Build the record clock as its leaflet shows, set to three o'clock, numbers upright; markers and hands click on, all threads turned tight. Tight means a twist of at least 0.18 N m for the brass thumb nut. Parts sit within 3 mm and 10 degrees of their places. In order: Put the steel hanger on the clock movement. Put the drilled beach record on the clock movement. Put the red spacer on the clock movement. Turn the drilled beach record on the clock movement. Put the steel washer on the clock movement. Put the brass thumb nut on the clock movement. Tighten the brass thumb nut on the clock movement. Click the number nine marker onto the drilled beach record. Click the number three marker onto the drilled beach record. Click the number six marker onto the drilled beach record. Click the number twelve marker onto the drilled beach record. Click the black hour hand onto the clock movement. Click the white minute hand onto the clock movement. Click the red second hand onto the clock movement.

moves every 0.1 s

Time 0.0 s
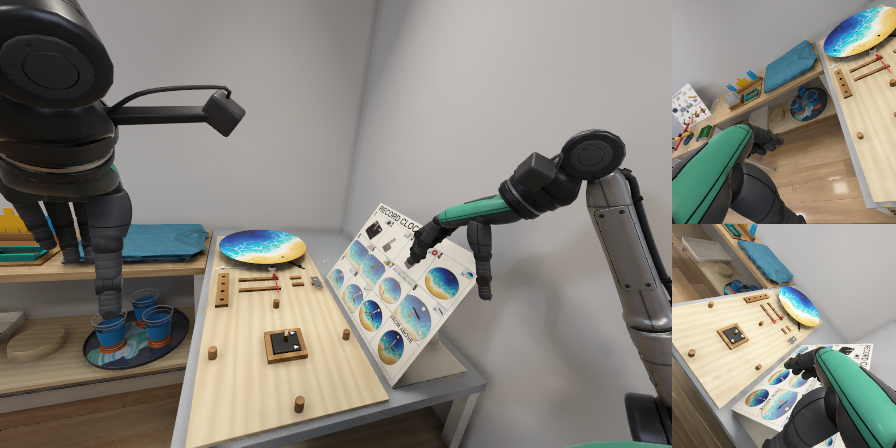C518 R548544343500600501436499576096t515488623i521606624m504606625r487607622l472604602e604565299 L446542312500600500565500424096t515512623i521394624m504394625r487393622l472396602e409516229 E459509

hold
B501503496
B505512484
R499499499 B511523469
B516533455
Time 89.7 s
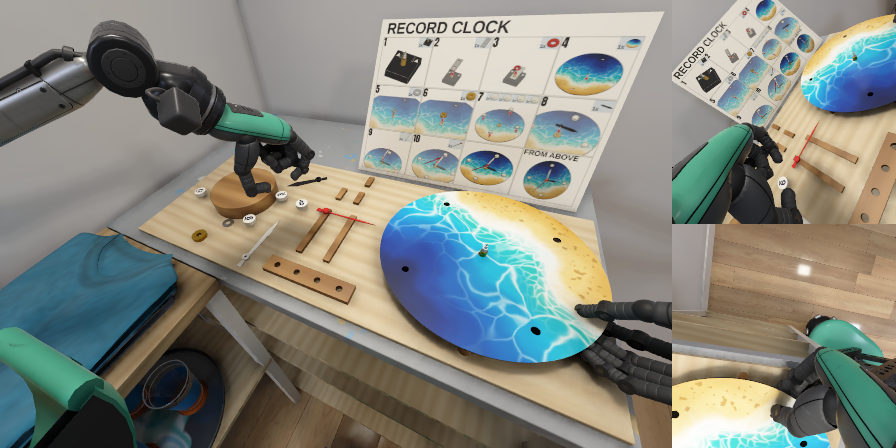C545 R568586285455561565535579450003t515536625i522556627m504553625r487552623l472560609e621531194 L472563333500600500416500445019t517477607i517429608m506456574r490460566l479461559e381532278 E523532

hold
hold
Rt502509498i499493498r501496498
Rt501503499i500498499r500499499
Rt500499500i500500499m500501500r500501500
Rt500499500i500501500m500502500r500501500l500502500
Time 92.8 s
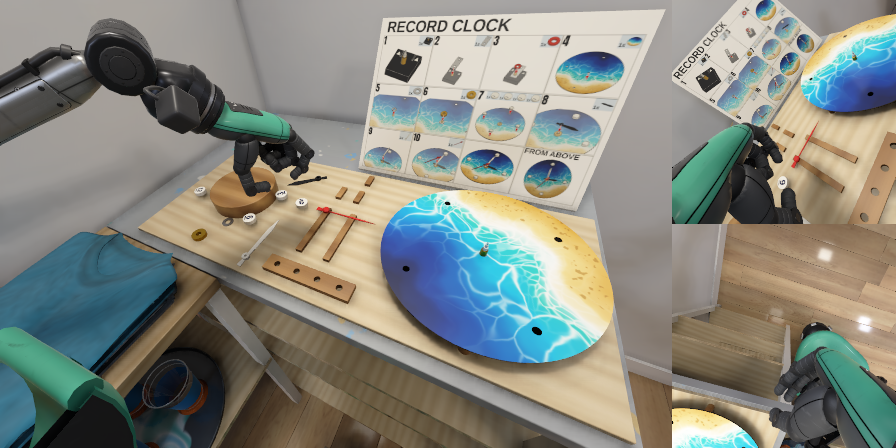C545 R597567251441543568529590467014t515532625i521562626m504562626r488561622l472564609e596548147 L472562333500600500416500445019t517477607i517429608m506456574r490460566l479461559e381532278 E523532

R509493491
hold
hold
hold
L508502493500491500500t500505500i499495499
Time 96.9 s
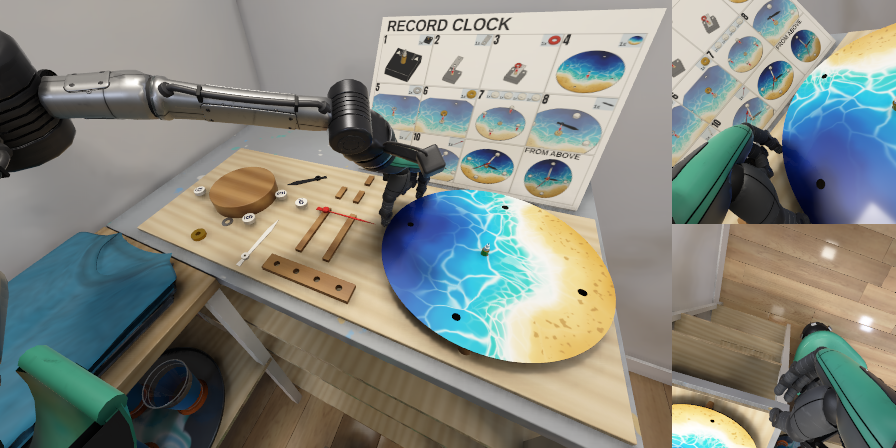C545 R600564248439541568528591470014t515532625i521562626m504562626r488561622l472564609e595548146 L521584341499600500425499434054t515500624i515406625m506456574r490460566l479461559e422516310 E523532

L500499500500500499500
hold
hold
L508500502500505500500
L516500506500512500500
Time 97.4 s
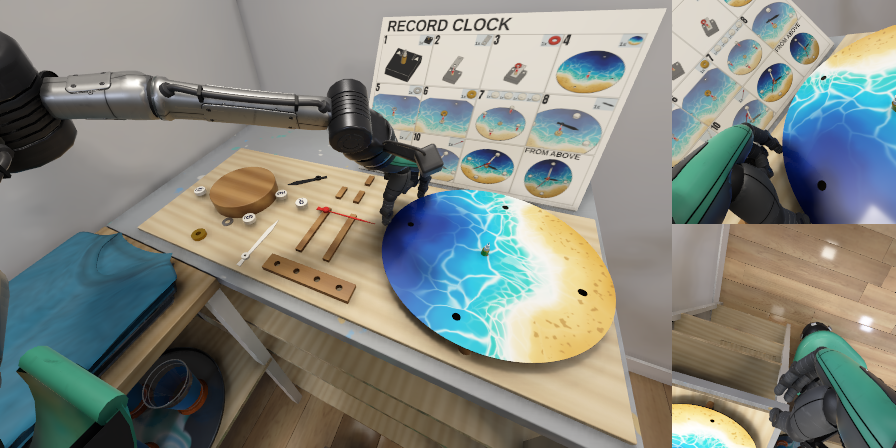C545 R600564248439541568528591470014t515532625i521562626m504562626r488561622l472564609e595548146 L522584341500600500424500435054t515500624i515406625m506456574r490460566l479461559e423516310 E523532

L521500509500517500500
L523499511500520500500
L526499510500521499500
L527500509500521499500t504499501
L527500507500521500500e529513507
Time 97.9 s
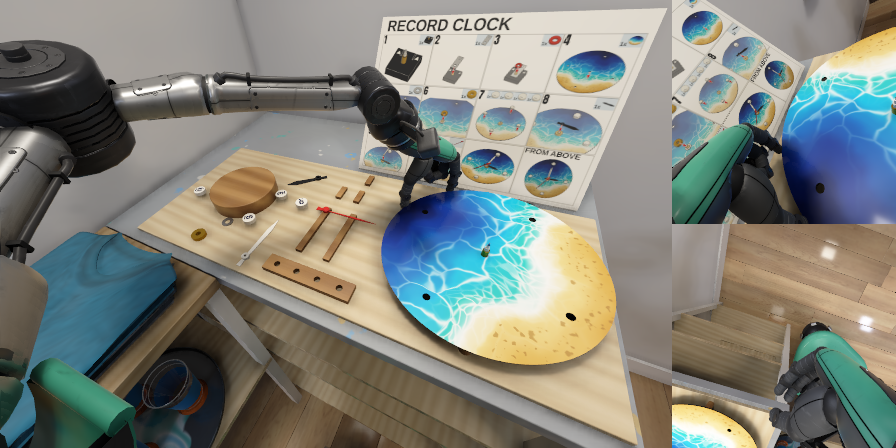C545 R600564248439541568528591470014t515532625i521562626m504562626r488561622l472564609e595548146 L535584348500600500405500469055t513501624i515406625m506456574r490460566l479461559e434522314 E523532

L527500505501521500500t505498501
L524499502501518499500
L519500500500514499500t503498500i500501500
L510500499500508500500t501494501i500506501m500500499r500500499l500500499
L503500499500502500500t501492501i500508501m500500497r500500497l500500497
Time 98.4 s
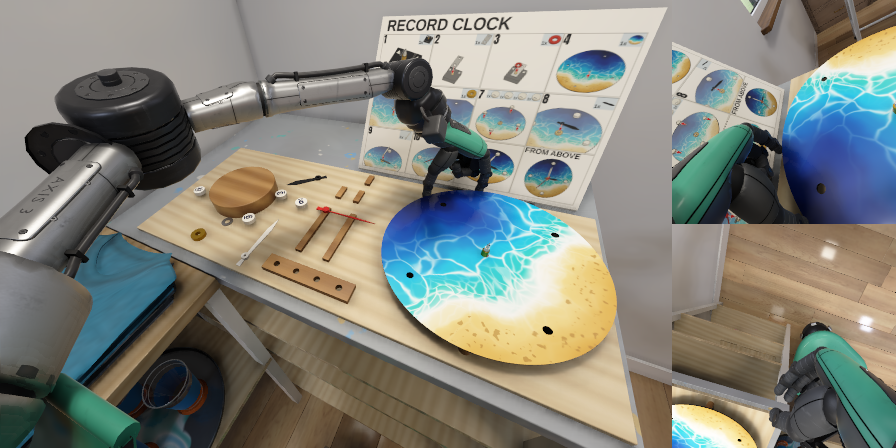C545 R600564247439541568528591470014t515532625i521562626m504562626r488561622l472564609e595548146 L546584349500600500400500498055t514501624i515407626m506456574r490460566l479461559e447528316 E523532

Li500506501
Lt502495500i501502500m500500497r500500497l501500497
Lt502498500i501500500m500500497r500500497
L504500498500503500500t502500500i500498500r500499498l500499498
L512500496500510500500t502501500i500498500m500500499l500499500
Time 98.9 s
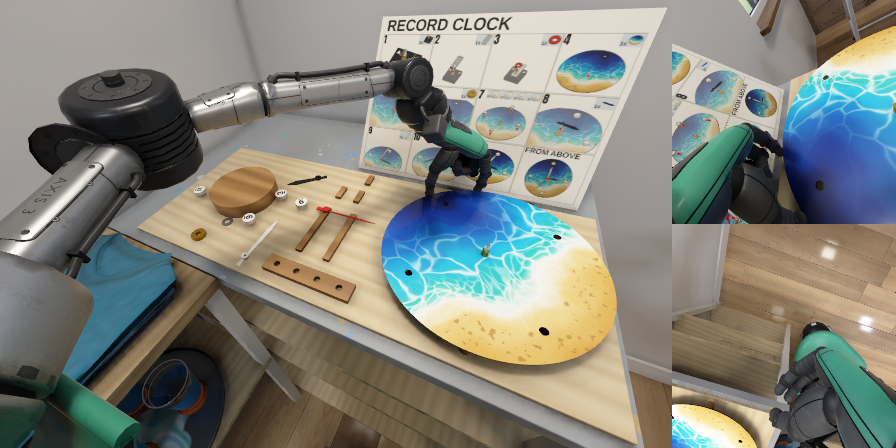C545 R600564247439541568528591470014t515532625i521562626m504562626r488561622l472564609e595548146 L546584349500600500400500499049t513497625i515411626m506456569r490460562l479461555e448529316 E523532

L521501494500517500500i500498499m500500501r500499501l500500501
L528501493500522501500t503501500m500500502
L531500490500524501500i501498500m500500502r500500502l500501502
L531500487500525500500m500500502
L528500486500524500500m500500502
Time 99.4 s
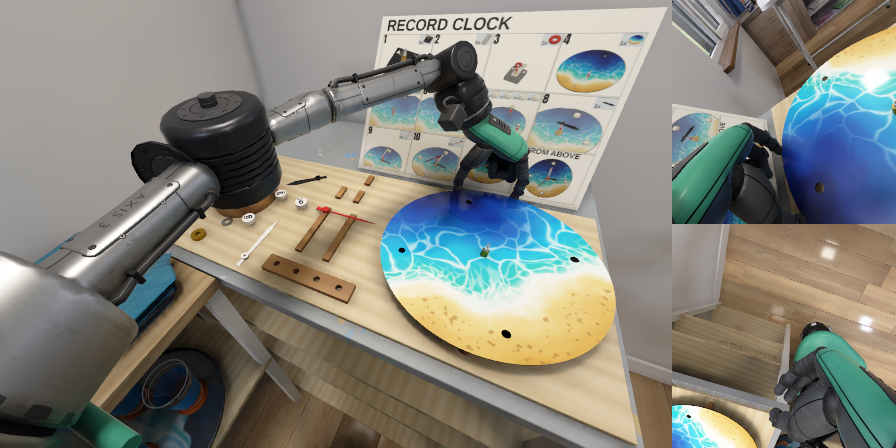C545 R600564247439541568528591470014t515532625i521562626m504562626r488561622l472564609e595548146 L559584346500600500406500535053t512500624i515408626m506456570r490459563l479461557e472535311 E523532

L522501487501519500500r500500501l500500501
L515501488501513500500e553498466
L506500492500507501500m500500501r500500501e537497473
Le515499488
hold
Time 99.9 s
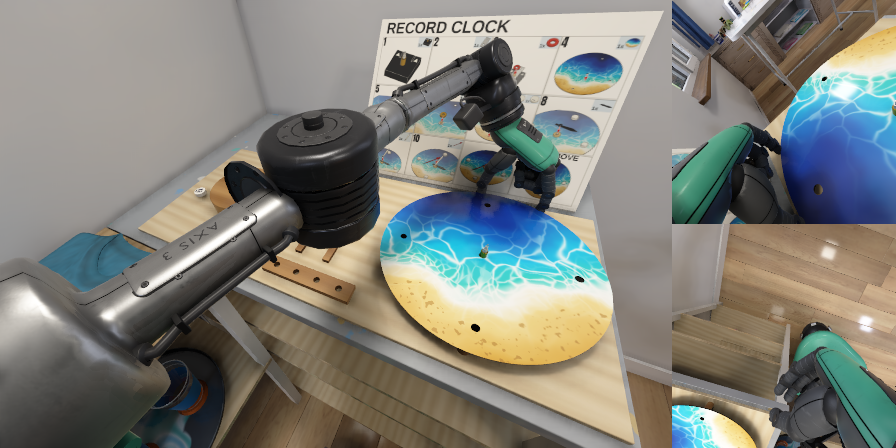C545 R600565248439541568527591470014t515532625i521562626m504562626r488561622l472564609e595548146 L568584342500600500419500558054t510501624i514407626m506456573r490460564l478461558e493535299 E523532

R499498500
L500499499501500500500
L502499499503501499500
L501500498505502497500e469500523
L499500497
